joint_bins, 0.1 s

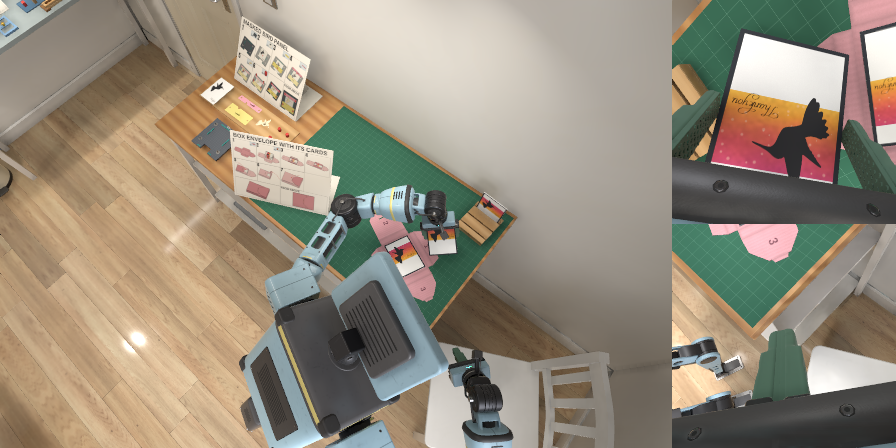R joints 103 56 -58 124 -79 69 -12, 450 -127 1000, 14 66 -74, 98 -21 1, 0. L joints 110 41 -65 78 -95 91 -83, 634 262 935, 16 -23 -96, -87 44 -25, 104. Torso joints 361. Base. Camera 113 -145 2399, 12 39 -91, 91 -42 -6

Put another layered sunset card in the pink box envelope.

128 128 128 128 128 128 128 0 121 136 132 137 137 125 137 233 128 128 128 128
